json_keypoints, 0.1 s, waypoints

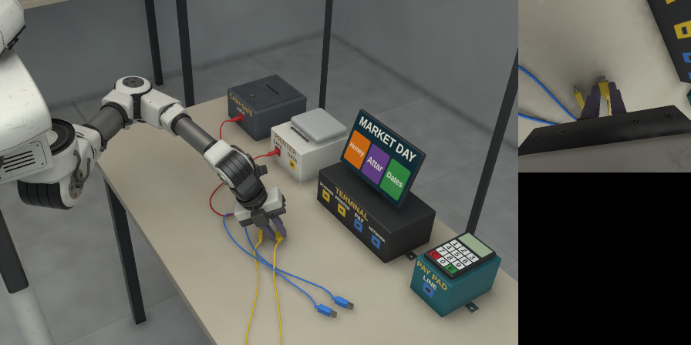R 683 -151 19, 39 -18 -90, 75 -50 43, 18. Base. Camera 104 -1010 1006, 41 67 -61, 85 -53 0
{"arm": {"points": [636.2, -129.3, 127.8, 669.1, -141.5, 11.5, 697.4, -160.2, 27.5]}, "base": [0.0, 0.0, 0.000]}

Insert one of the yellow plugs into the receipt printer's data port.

{"arm": {"points": [664.6, -159.2, 128.1, 673.4, -145.4, 7.8, 704.3, -165.8, 13.5]}, "base": [0.0, 0.4, 0.000]}
